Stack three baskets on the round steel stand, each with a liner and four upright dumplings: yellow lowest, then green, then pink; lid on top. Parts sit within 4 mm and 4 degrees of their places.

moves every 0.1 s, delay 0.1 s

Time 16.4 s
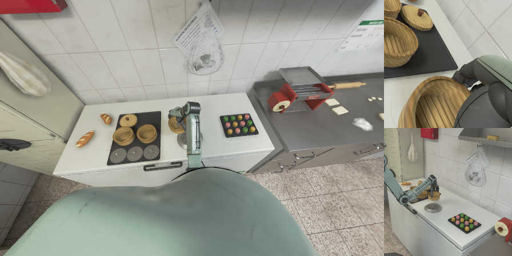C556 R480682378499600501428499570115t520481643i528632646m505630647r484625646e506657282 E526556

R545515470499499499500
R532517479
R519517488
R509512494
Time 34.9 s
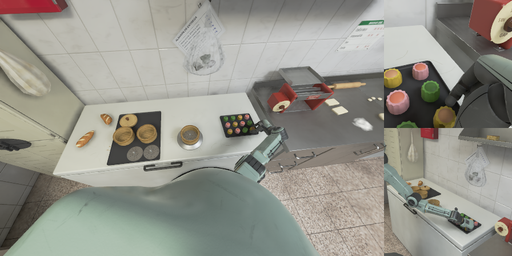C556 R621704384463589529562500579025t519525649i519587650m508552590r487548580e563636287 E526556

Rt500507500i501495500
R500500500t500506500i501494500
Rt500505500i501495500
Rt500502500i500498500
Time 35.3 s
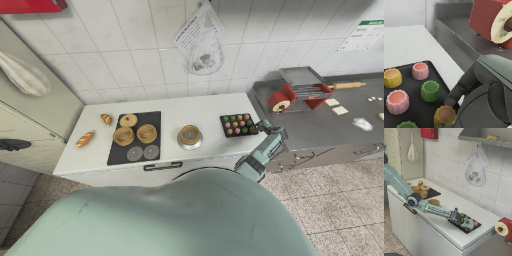C556 R621704384463589528562500579015t519533649i520582650m508552590r487548580e562636287 E526556

Rt500504499i500496499m500500499r500500499
Rm500500496r500500497
R500499500t501506499i501494499r500500496
R500493500m500500496
R499486500m500500496r500500497
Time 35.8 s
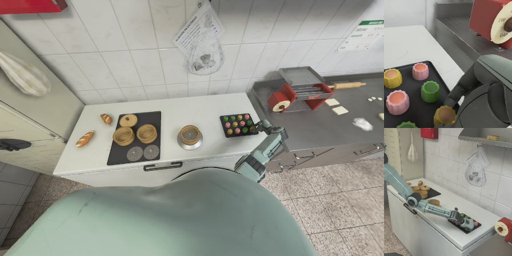C556 R621704384463589528562501579013t519534649i520580650m508552586r487549576e562636287 E526556

R493479500i500495499r500501497
R487472499
R478473498m500501498r500501498
R468479497500499501500
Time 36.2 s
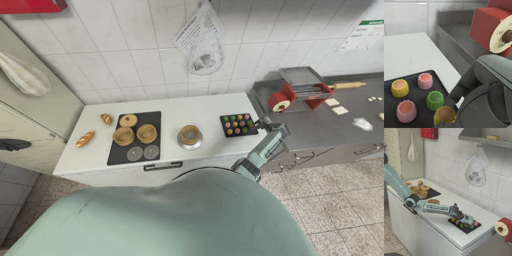C556 R617694384464589529562500578012t520535649i520580650m508552583r487549573e558641285 E526556

R461484496
R453488496500498500500
R444492495
R439495494500498501500
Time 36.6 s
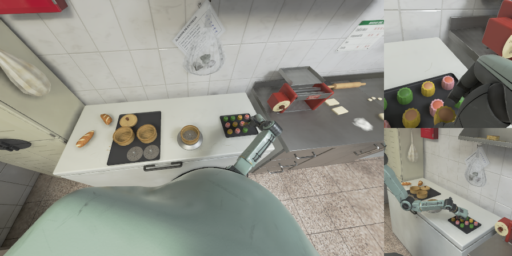C556 R595687382464589528561500579012t520535649i520580650m508553581r487550572e542653277 E526556

R438496494
R438496494500498501500
R438497494
R439497495500498501500
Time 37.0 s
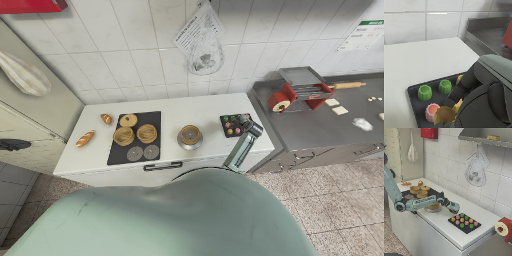C556 R568685379463589528560500580012t520535649i520579650m508553581r487550572e527660268 E526556

R438497494
R438497494500498501500
R439497494500497501500
R439496494
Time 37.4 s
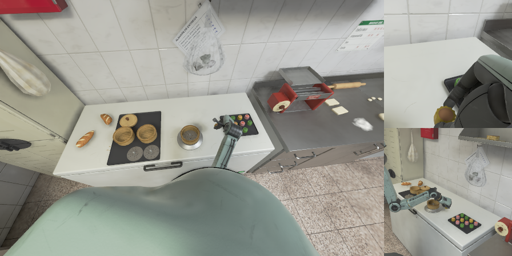C556 R544684377463589527558500581012t520535649i520579650m508553581r487550572e518663262 E526556

R439496494500498501500
R439496494500498501500
R439496494
R441497495500498501500
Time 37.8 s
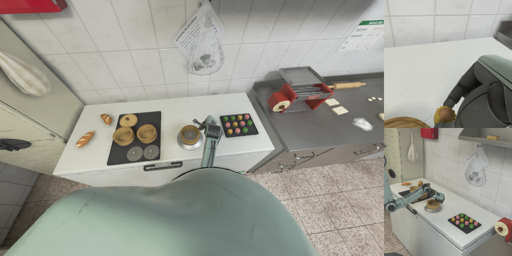C556 R516682374462589526556500583012t520535649i520579650m508553581r487550572e510665254 E526556

R444499495t500504499
R457503496
R472509497t500505499i501495499
R487509498
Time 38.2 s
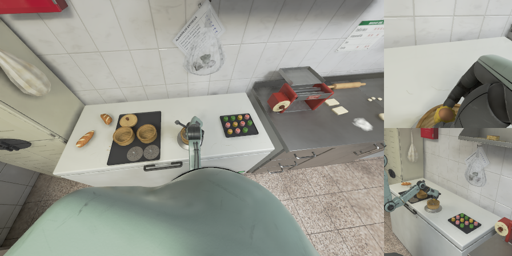C556 R495682372461589526555500583011t520536649i520579650m508553581r487550572e507666250 E526556

R496504499
hold
hold
R501509500
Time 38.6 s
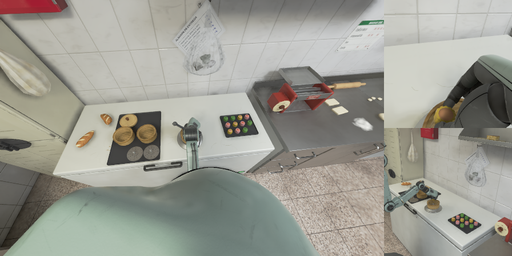C556 R492684371461588526555500583011t520536649i521579650m508553581r487550572e507666249 E526556

R501518499
R500524499
R500526499
R500523499
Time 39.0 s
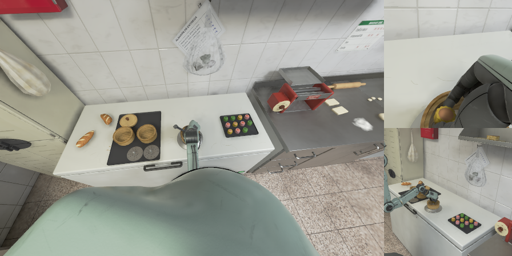C556 R493692371461588525555501584011t520536649i521579650m508553581r487550572e507666247 E526556

R501515499
R501507500
R500502500
hold
